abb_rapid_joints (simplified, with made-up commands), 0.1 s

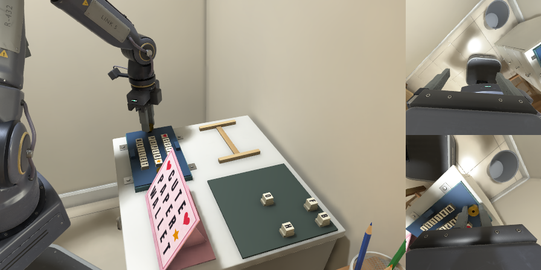R joints -39 49 -53 103 25 45 58, 460 -201 764, -1 0 -100, 98 21 -1, 25. L joints -29 7 -9 107 -19 73 26, 368 168 958, 0 0 -100, 0 -100 0, 110. Torso joints 398. Base. Camera -94 -667 1226, 72 37 -58, 46 -89 -1
T_ROB_R: MoveAbsJ [-39.2,49.2,-53.4,103.4,25.2,44.9,57.7], v10, fine, tool0;
T_ROB_R: g_MoveTo 24.6;
T_ROB_L: MoveAbsJ [-28.5,7.3,-9.4,107.1,-18.6,73.5,25.7], v10, fine, tool0;
T_ROB_L: g_MoveTo 110.0;
Set_torso [398.0];
Set_base [0.0,0.0,0.0];

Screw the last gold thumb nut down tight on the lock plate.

T_ROB_R: MoveAbsJ [-42.6,53.5,-60.0,103.3,33.9,47.3,81.7], v300, fine, tool0;
T_ROB_R: g_MoveTo 20.1;
Set_base [0.0,-0.1,0.0];
